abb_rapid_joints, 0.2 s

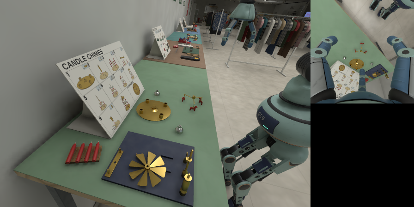R joints 21 -9 109 3 72 -114, 327 -117 321, 0 0 -100, -4 100 0, 128, tips 0 -72 147, 63 36 147, -63 36 147. Torso joints 281. Base. Camera 714 614 423, -5 -84 -55, -100 1 8
MoveAbsJ [20.7,-8.6,109.5,2.8,71.8,-113.8], vmax, fine, tool0;
g_MoveTo 128.4;
Set_thumb [0.0,-72.2,147.1];
Set_index [62.6,36.1,147.3];
Set_middle [-62.6,36.1,147.3];
Set_torso [281.2];
Set_base [0.0,0.0,0.0];

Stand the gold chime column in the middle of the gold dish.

MoveAbsJ [13.7,-7.9,110.5,1.5,68.8,-113.4], vmax, fine, tool0;
g_MoveTo 114.0;
Set_thumb [0.0,-65.2,146.1];
Set_index [53.6,31.1,146.3];
Set_middle [-53.6,31.1,146.3];
